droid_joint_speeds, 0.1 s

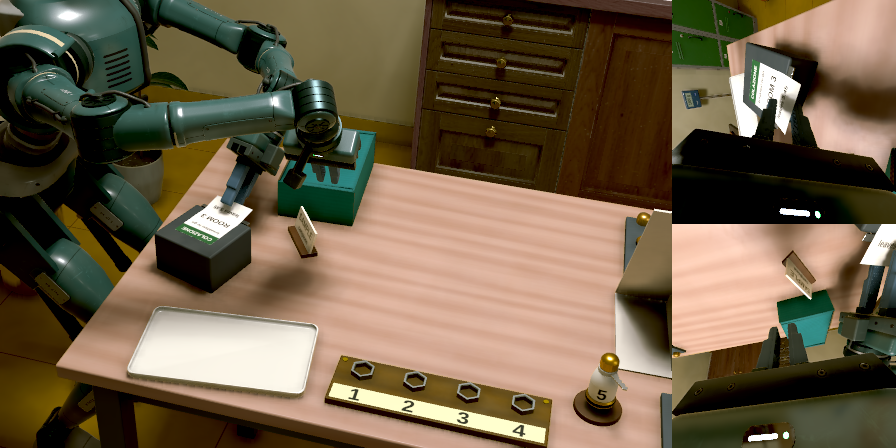R joints 106 47 -99 65 -52 85 111, 562 -262 176, 3 53 -85, -100 5 0, 13. L joints 76 -10 -73 66 -80 68 -134, 397 -251 92, -28 -65 -71, 27 66 -71, 21. Torso joints 279. Base. Camera 781 -1567 977, -13 82 -56, 98 18 4

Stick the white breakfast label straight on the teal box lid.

[0.00, 0.00, 0.00, 0.00, 0.00, 0.00, 0.00, 0.88, 0.03, 0.00, 0.03, 0.00, 0.02, 0.01, 0.00, 1.00, 0.000, 0.000, 0.000, 0.00]
